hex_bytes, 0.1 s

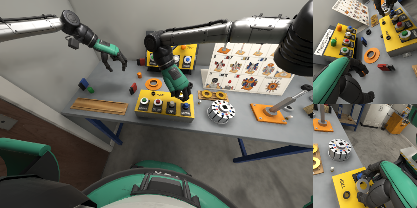R 96 347 295, 15 98 10, 54 0 -84, 30, tips 15 25 124, 24 71 125, 6 70 125, -10 43 56, -22 42 51. L -206 331 453, -1 100 -1, -97 -1 -23, 46, tips 15 -16 124, 24 -77 126, 6 -77 126, -10 -40 66, -21 -39 60. Base. Head 9 49. Camera 464, -1 82 57, 100 2 0

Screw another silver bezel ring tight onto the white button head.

77B8098137FA8197F3D7E80080080080080080080080080080080080080080080080080080080080080085F800800800800800800800800800800800800800800800800800800800800
